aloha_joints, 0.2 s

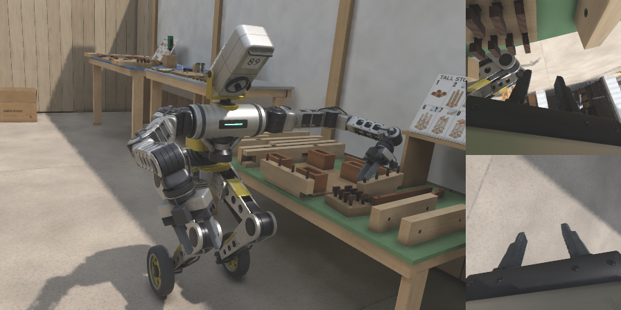R joints 83 36 -55 35 -97 91 -140, 623 -359 163, 21 35 -91, 65 65 40, 59. L joints 77 93 -82 82 -43 90 -125, 352 447 159, 9 -71 -70, 91 -23 35, 40. Torso joints 19. Base. Camera 1342 -734 595, -83 50 -26, 50 86 8
[1.349, 1.619, -1.424, 1.428, -0.753, 1.572, -2.178, 0.36, 1.447, 0.632, -0.966, 0.612, -1.695, 1.593, -2.435, 0.54, 0.019, 0.000, 0.000, 0.000]

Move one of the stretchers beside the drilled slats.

[1.349, 1.622, -1.424, 1.431, -0.752, 1.569, -2.176, 0.36, 1.446, 0.633, -0.966, 0.617, -1.695, 1.592, -2.432, 0.54, 0.019, 0.051, 0.003, 0.112]
